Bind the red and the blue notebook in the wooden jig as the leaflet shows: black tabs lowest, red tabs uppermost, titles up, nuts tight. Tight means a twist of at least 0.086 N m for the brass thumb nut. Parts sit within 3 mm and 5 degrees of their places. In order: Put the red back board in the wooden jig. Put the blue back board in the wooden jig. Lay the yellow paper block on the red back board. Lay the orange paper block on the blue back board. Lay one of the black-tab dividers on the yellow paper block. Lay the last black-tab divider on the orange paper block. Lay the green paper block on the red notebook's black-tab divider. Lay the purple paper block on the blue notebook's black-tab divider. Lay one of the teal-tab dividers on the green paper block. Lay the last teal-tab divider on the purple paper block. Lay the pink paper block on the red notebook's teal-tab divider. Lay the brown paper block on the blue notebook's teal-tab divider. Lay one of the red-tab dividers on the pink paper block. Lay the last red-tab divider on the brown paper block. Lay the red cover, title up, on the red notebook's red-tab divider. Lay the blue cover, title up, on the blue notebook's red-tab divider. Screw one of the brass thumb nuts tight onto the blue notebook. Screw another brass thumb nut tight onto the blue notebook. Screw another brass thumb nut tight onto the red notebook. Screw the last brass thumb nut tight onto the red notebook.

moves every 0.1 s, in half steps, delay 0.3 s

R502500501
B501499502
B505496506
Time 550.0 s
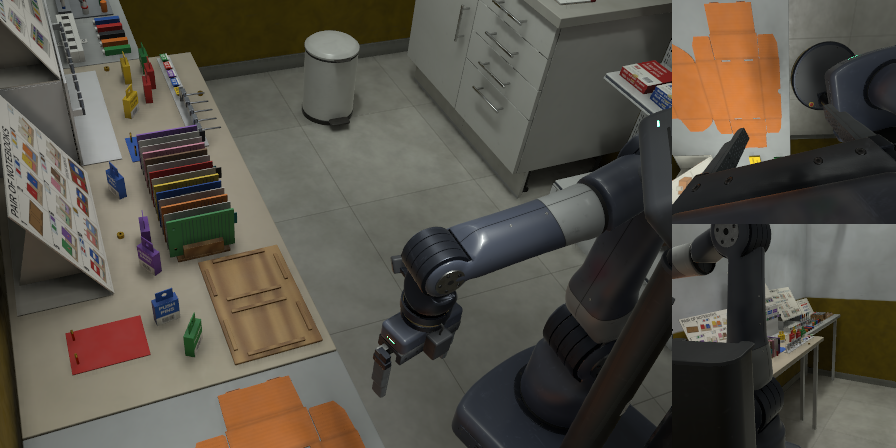C543 R545719409500600500580500560110e622643440

B509491513
R501498505 B514486520
B519483526
B524479533
B528475539
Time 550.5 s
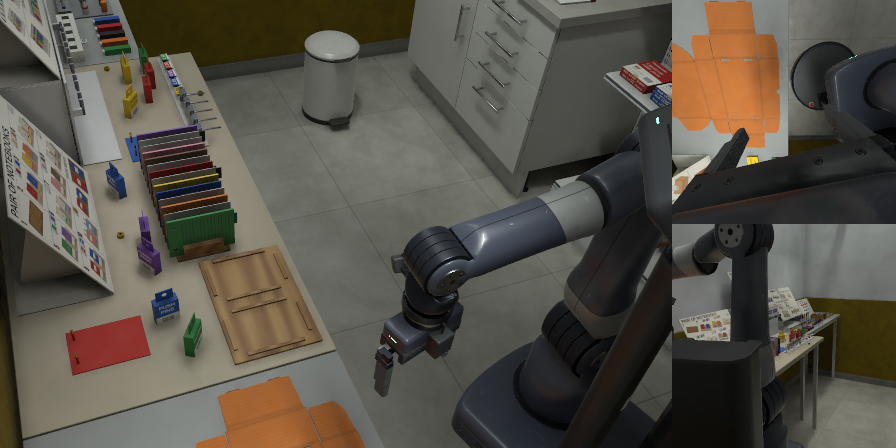C543 R547719410500600500577500563110e623643445

B532471544
B536468549
B540465555
B544463560
B547460564
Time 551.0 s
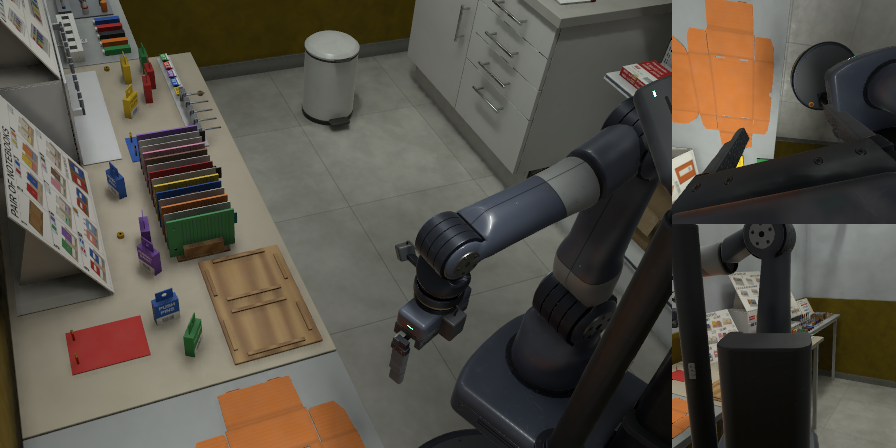C543 R551719417500600500568500573110e622643459

B549458567
B552456570
B554455572
B555454574
B556453576
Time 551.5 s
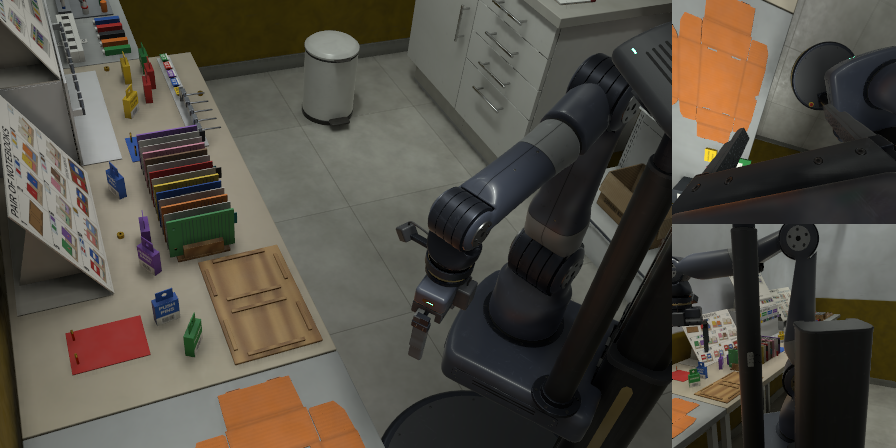C543 R556719432500600500547500588110e613643493

B557452577
B557452577
B557453576
B556453575
B554455573
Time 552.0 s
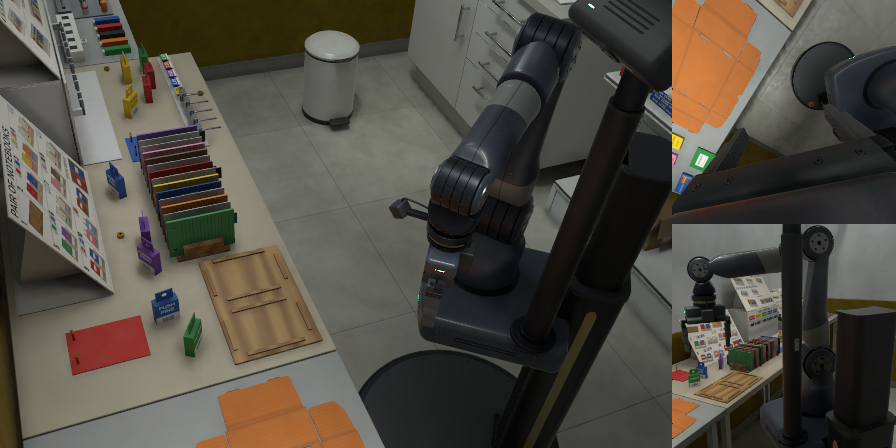C543 R558719450500600500521500598110e595643524

B553456572
B550458567
B546460563
B545461561
B540465555
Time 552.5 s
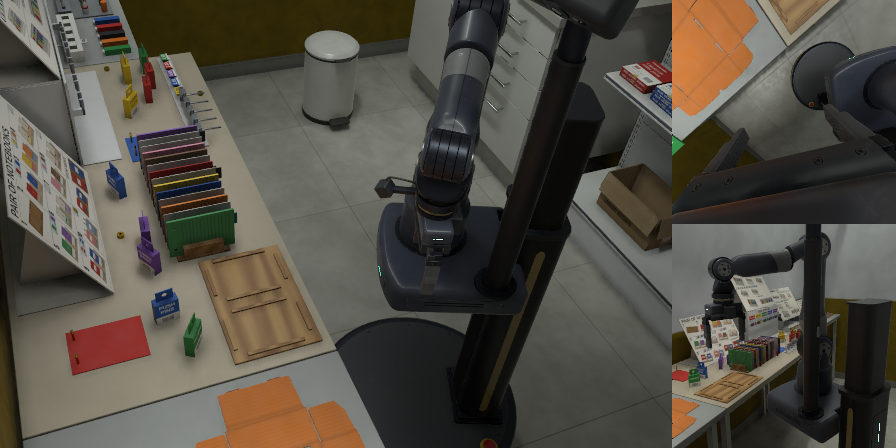C543 R554719466500600499494501600110e571643548

B536468550
B533471546
B529475539
B525478534
B520482528
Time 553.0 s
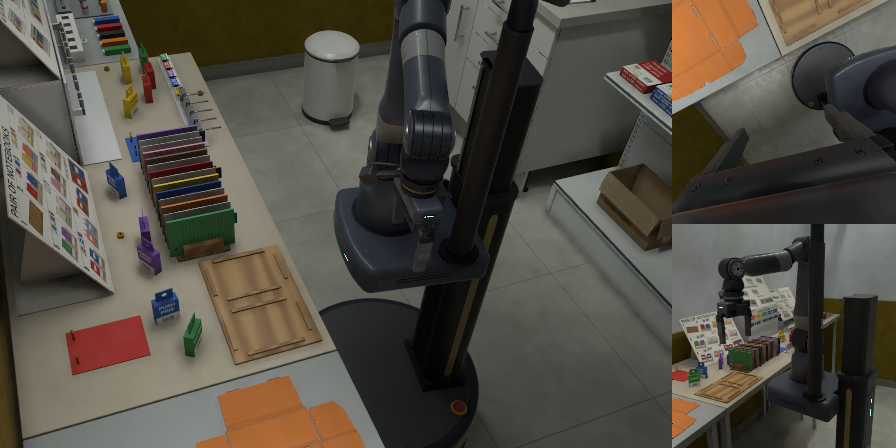C543 R549719477500600499474501596110e548643561

B515486522
B511490515
B506494508
hold
hold
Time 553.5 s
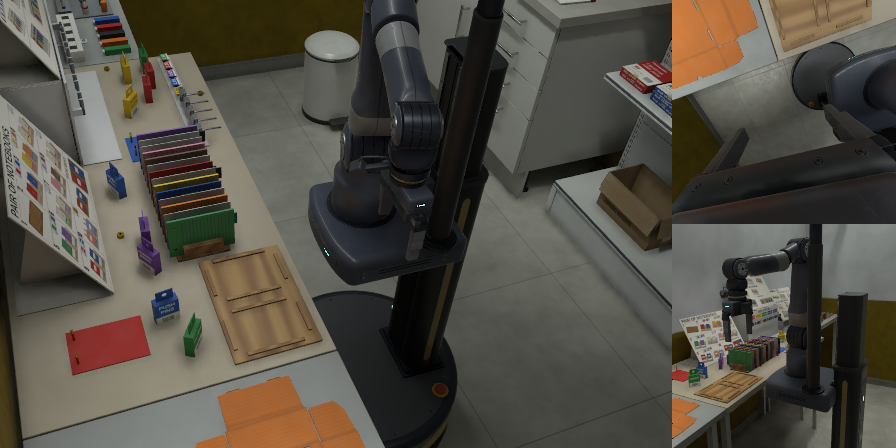C543 R545719482500600499464501593110e537643565

hold
hold
R476510502500500500472
R451522501
R425532502499500502500
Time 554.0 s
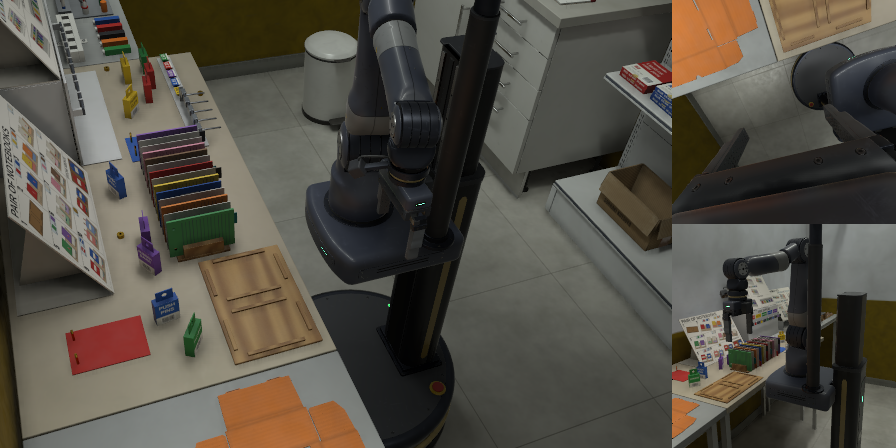C543 R545719482500600500464500593110e536643565

R408540502
R398544503498500503500
R395546501
R395546501500500504500
R395546501
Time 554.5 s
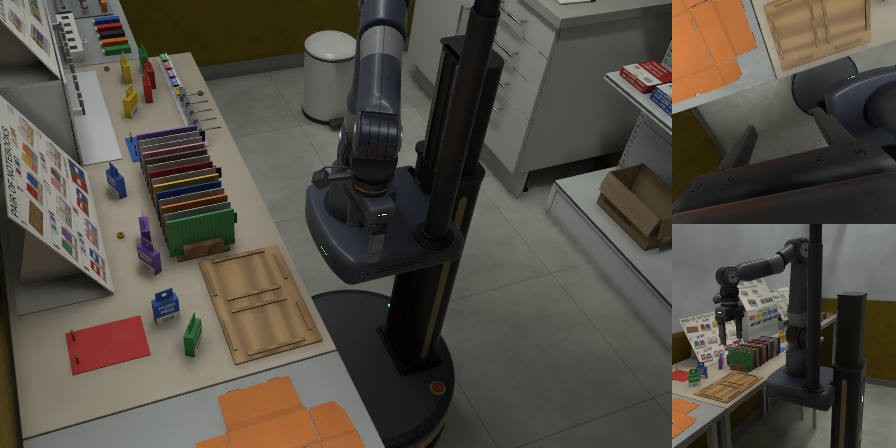C543 R525728482499600499464501593082e535643563

R397546502498500503500
R397546502498500503500
R395546501500500504500
R393546500500500504500
R395546501498500503500
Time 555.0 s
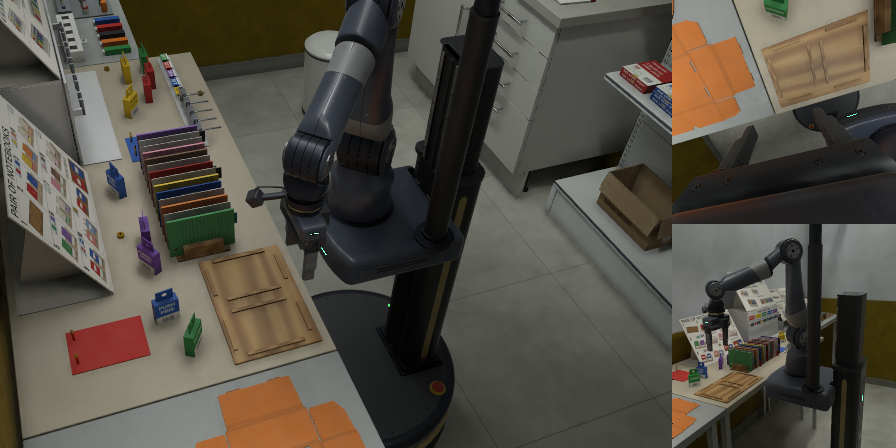C543 R500739482497600498464501593082e531644555

R395546501498500503500
R396546499499500506500
R398546500
R396546499498500503500
R396546499498500503500
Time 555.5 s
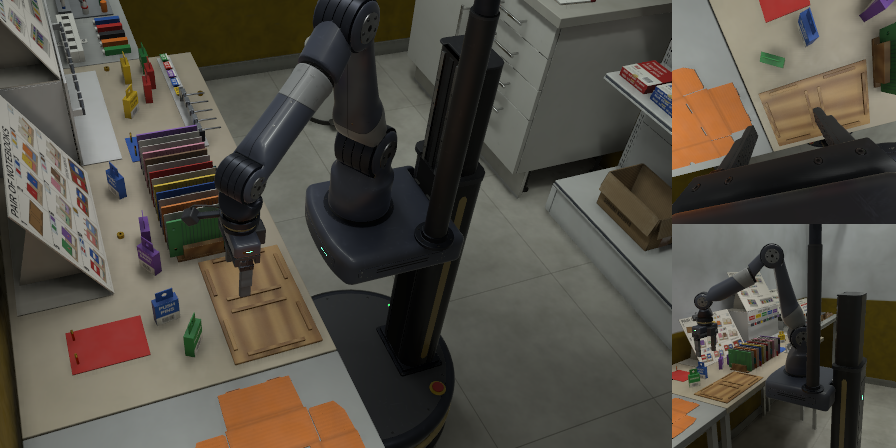C543 R469753481494600497464500593082e515650540

R396546499
R396546499500500504500
R396546499
R396546499497500505500
R398544500
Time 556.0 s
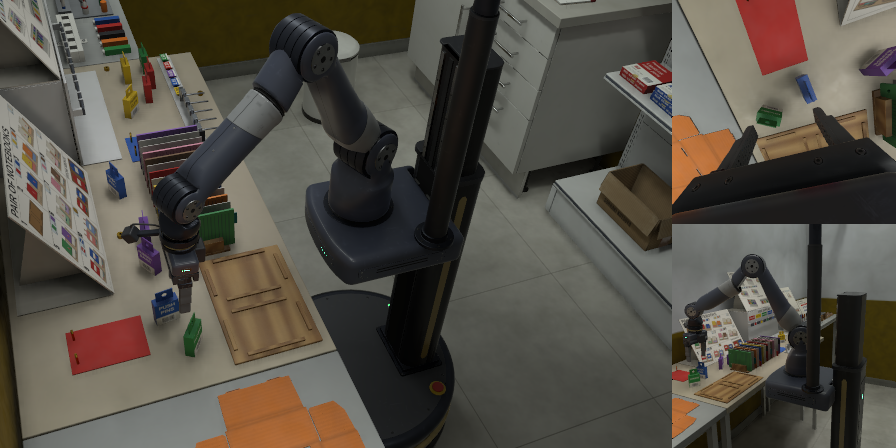C543 R443765481493600497464500593082e500658533

R395546501498500503500
R394546498500500504500
R399544498
R401544499498502503500
R405542500497502505500
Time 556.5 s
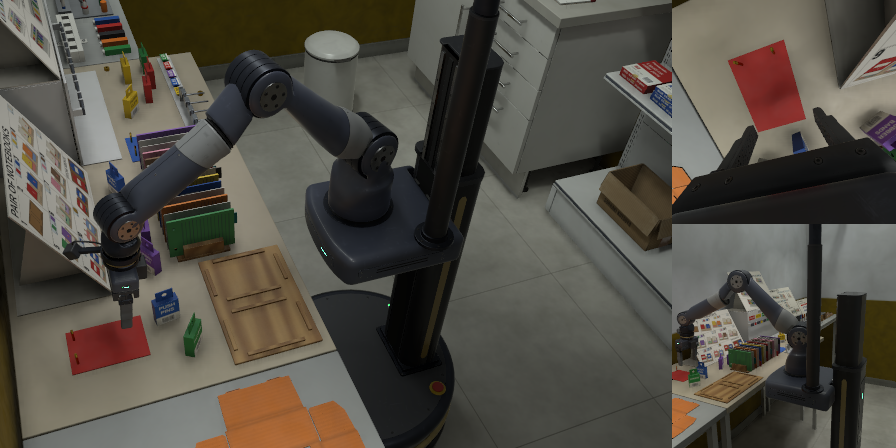C543 R415778480490599496464500593082e481674527

R426532500
R449520500
R475510499
R493502500
hold
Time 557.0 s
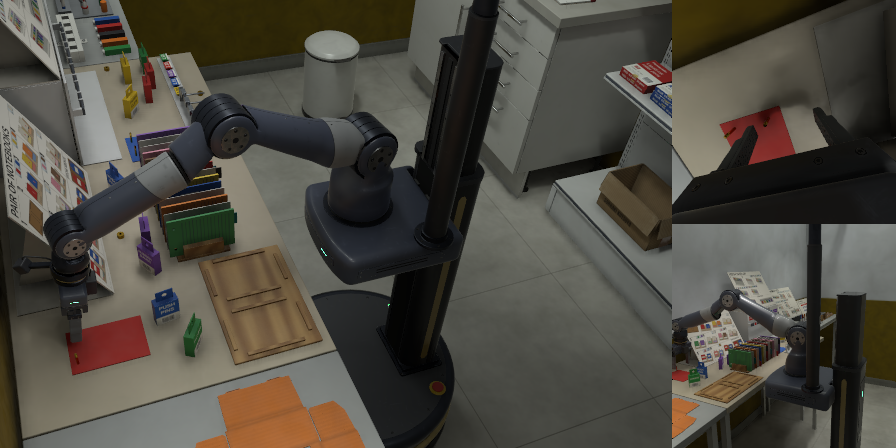C543 R390789480488599495465500594082e464699524

R502498501
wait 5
R501496503
hold
hold
hold
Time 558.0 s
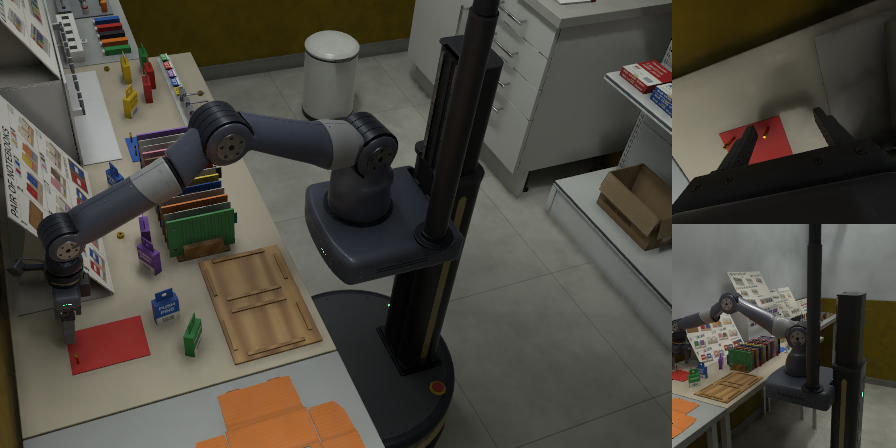C543 R389789480487599495465500594082e464700524

R509480489500498500500
R516466472500496500500
R527468451
R532486442500498500496
R526510453
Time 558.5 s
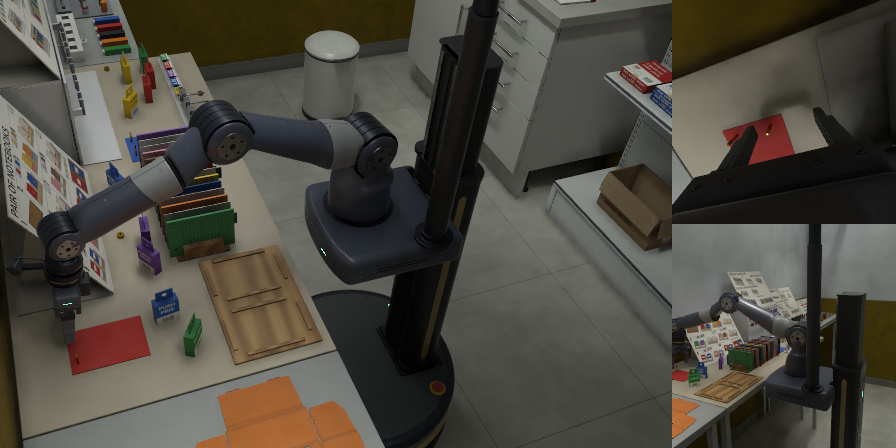C543 R391786477487599495464500593082e465698523

R514530476
R505540491
R502536501
R501520503
hold
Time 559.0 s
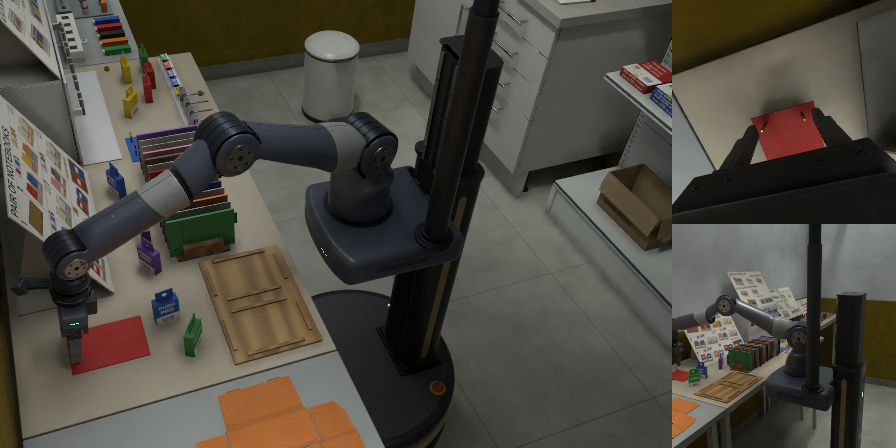C543 R396788467487599495463500593078e468701518

hold
R501498503500500500494
hold
R501498503499500502494
hold
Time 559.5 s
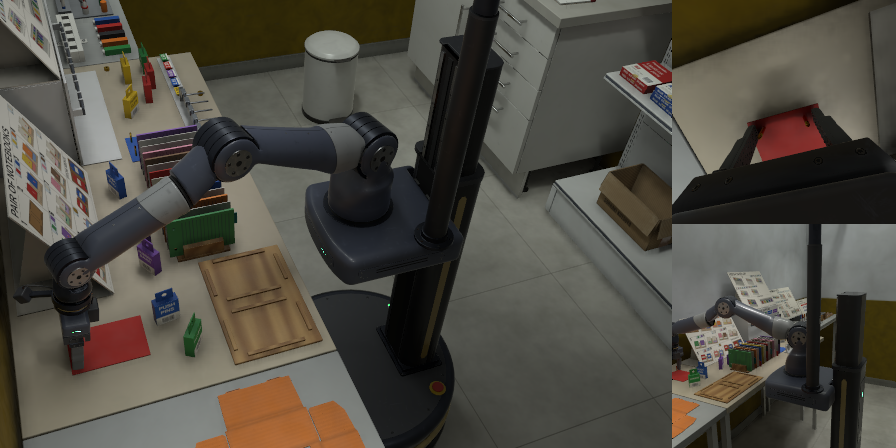C543 R396793467487599495463500593078e467704517

R502498501500500500494
R502498501
R501498503500500500494
hold
hold
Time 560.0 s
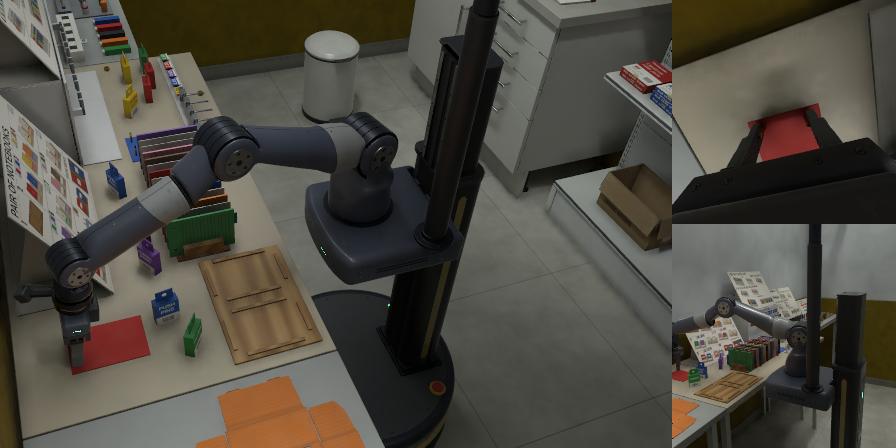C543 R396792467487599495463500593064e467703517

hold
R505474503
R509446505
R513416505
R515402506
R523394509
R535402511
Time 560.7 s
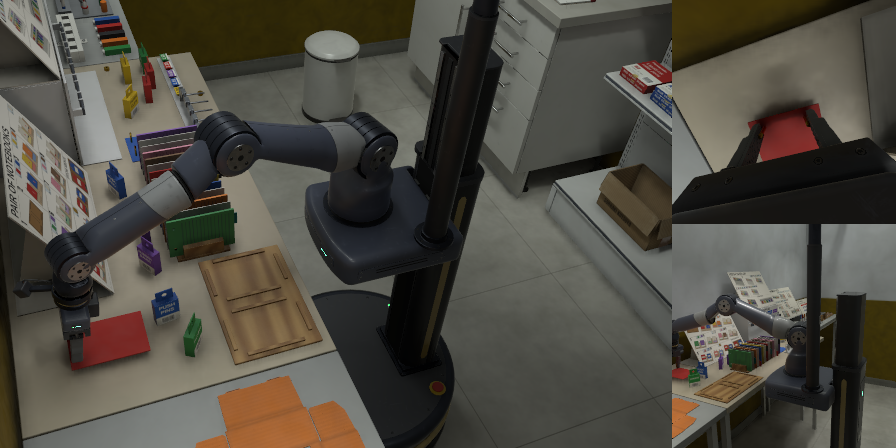C543 R397785467487599495463500593064e469697519

R566428514501500498500
R594460518504500498500
R609476520
R612486522503500499500
R610494523504500498500
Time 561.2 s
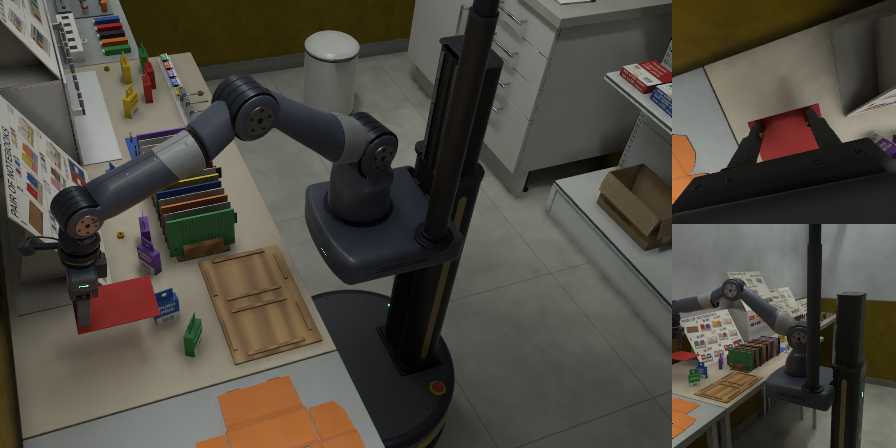C543 R406763469487599495463500593064e477681523

R611500521504500498500
R611506521
R611510521503500499500
R609516520504500498500
R609524520504500498500
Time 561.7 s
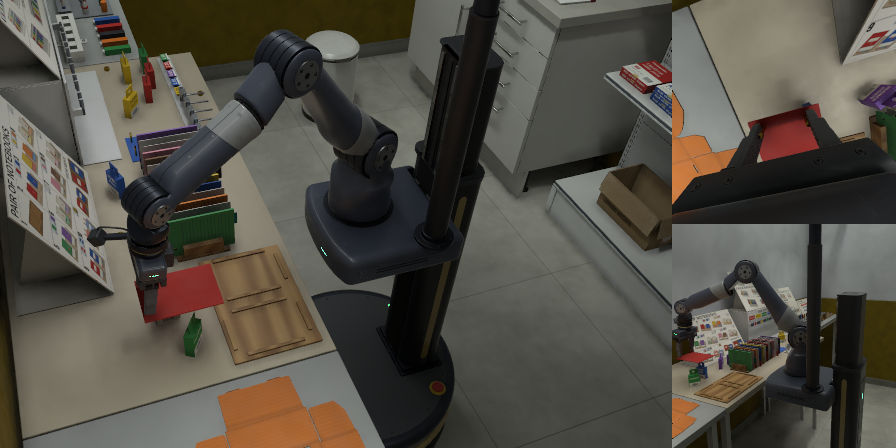C543 R435760474488599498463497593064e496663529

R604534520
R595544519503500499500
R570564516
R541580513
R517574507
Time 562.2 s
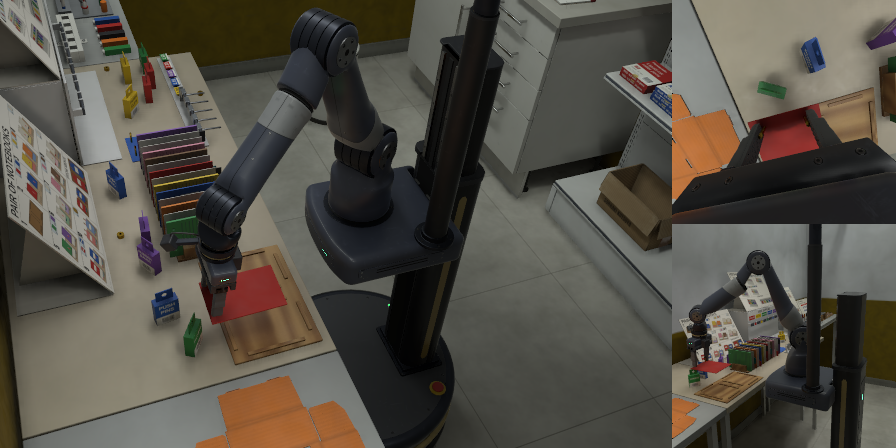C543 R467768480488599500463495593064e512654532

R501552505501500498500
R496526502
hold
hold
hold
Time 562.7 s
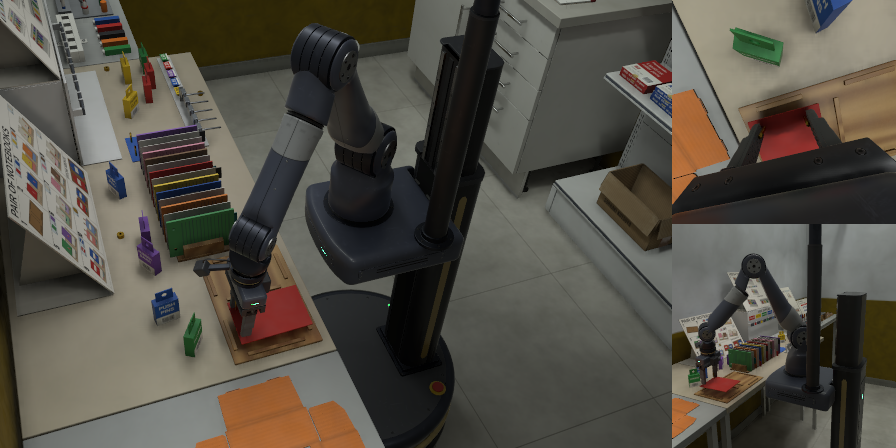C543 R474785482489599502463494593064e508660524

R501498503
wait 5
R500500504
hold
hold
hold
R499512502498498499500
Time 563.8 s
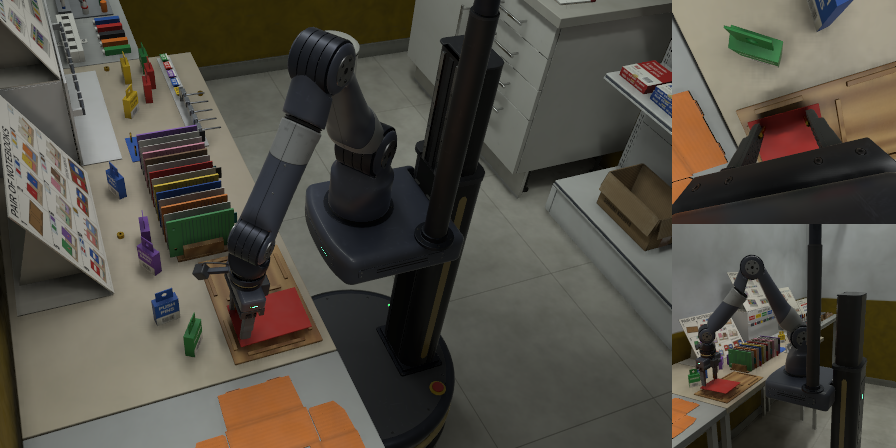C543 R474785482489599502463494593064e508659524

R499524502
R499524502
R498514499
R498504496
R498500496498500499500
